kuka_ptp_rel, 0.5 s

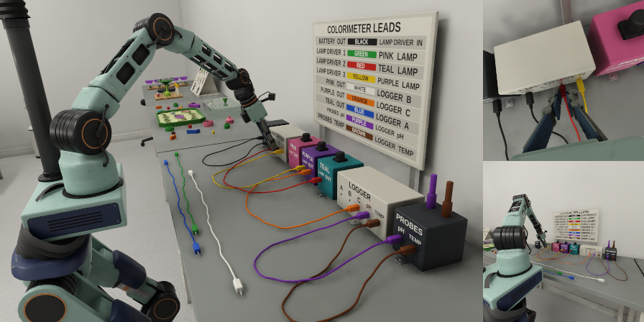R joints -41 48 -14 79 -6 34 40, 643 314 844, 41 -1 -91, -2 -100 0, 13. Torso joints 282. Base. Camera 160 -967 1266, 25 91 -33, 95 -29 -7

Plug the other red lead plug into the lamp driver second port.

PTP_REL {A1 1.41, A2 1.89, A3 0.67, A4 -3.65, A5 0.37, A6 1.61, A7 -1.07}
GRIP(0.0)
SET_base({forward -0.3, left -0.1, turn_left 0.02})
